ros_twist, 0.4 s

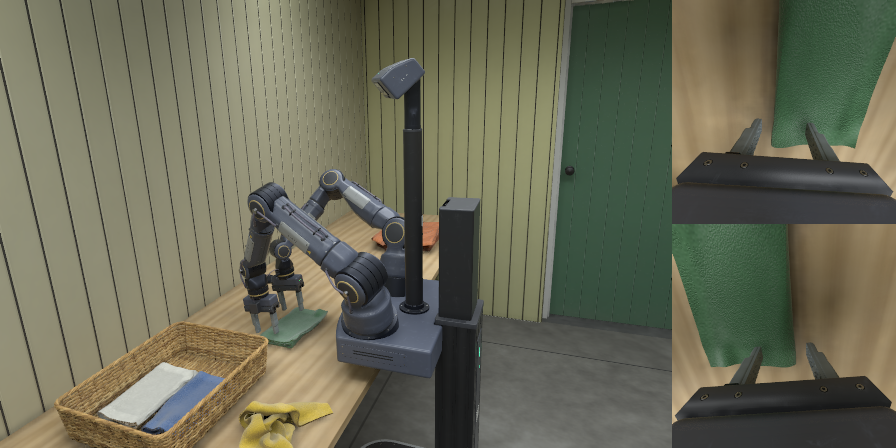R 461 -119 833, -14 0 -99, 99 -1 -14, 62. L 464 59 833, -13 0 -99, -99 3 13, 62. Base. Camera -362 1303 1612, 39 -88 -28, -92 -39 -5

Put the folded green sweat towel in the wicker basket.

right_twist: {linear: {x: -0.002, y: -0.002, z: -0.011}, angular: {x: 0.00, y: 0.00, z: 0.00}}
right_gripper: {position: 0.062}
left_twist: {linear: {x: -0.002, y: 0.001, z: -0.011}, angular: {x: 0.00, y: 0.00, z: 0.00}}
left_gripper: {position: 0.062}
cmd_vel: {linear: {x: 0.000, y: 0.000}, angular: {z: 0.000}}
